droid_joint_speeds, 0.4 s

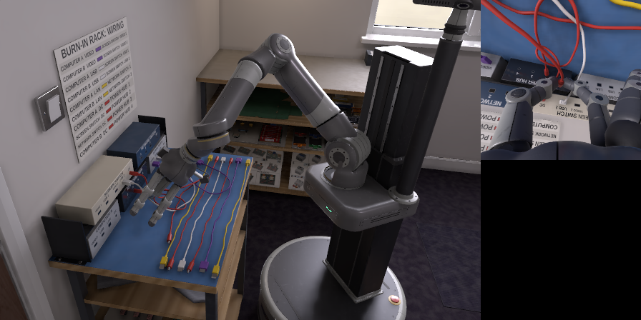R joints 61 46 83 114 -117 78 -27, 678 -95 78, 55 -37 -75, 44 89 -12, 4, tips 0 -15 175, 30 122 159, 0 12 177, -30 126 155. Torso joints 534. Base. Camera 811 856 756, -34 -78 -52, -92 38 3

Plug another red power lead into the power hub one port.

[-0.16, 0.12, -0.28, -0.04, -0.29, -0.08, 0.16, 1.00, 0.000, 0.000, 0.000, 0.000, 0.000, 0.000, 0.000, 0.000, 0.000, 0.000, 0.000, 0.000, 0.000, 0.000, 0.000, 0.000]
